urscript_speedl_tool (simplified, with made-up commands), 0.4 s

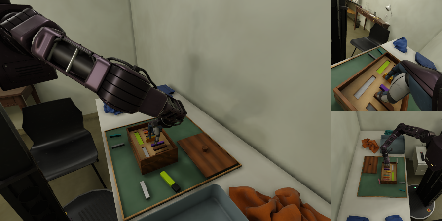R -68 451 549, -19 98 -12, -55 -1 83, 21, tips 12 16 105, 12 62 106, 5 37 62, -9 34 55, -18 33 49. Base. Camera 573, -1 49 87, 100 3 0

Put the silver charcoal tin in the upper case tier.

speedl(in_tool([0.054, -0.056, 0.012, 0.14, -0.12, -0.66]), a=5)
rq_move(188)
set_thumb([0.000, 0.000, 0.000])
set_index([0.000, 0.000, 0.000])
set_middle([0.000, 0.000, 0.000])
set_ring([0.000, 0.000, 0.000])
set_little([0.000, 0.000, 0.000])
set_base([0.000, 0.000, 0.000])
